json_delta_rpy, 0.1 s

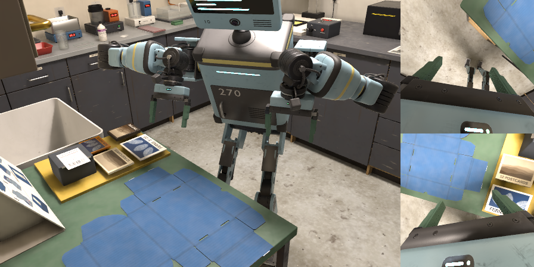R 474 -153 1029, 47 0 -88, 0 -100 0, 110. L 499 254 1059, 0 0 -100, 0 -100 0, 110. Base. Camera 1404 376 1562, -80 -35 -48, -38 92 -5

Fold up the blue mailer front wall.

{"base": {"forward": 3.3, "left": 15.4, "turn_left": -1.3}}
